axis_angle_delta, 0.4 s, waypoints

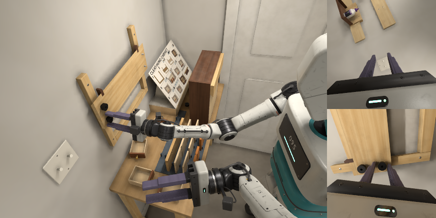R 818 -157 403, 96 -27 0, 8 28 -96, 45. L 593 184 474, 98 19 0, 5 -27 96, 44. Base. Camera 470 421 1040, 13 -70 -70, -99 -7 -11

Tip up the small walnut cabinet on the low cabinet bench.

right position: -9.4 -1.8 8.6; rotation: -0.96 0.28 -0.01 25.4
left position: 0.0 0.0 0.0
base: 0.0 0.0 0.0
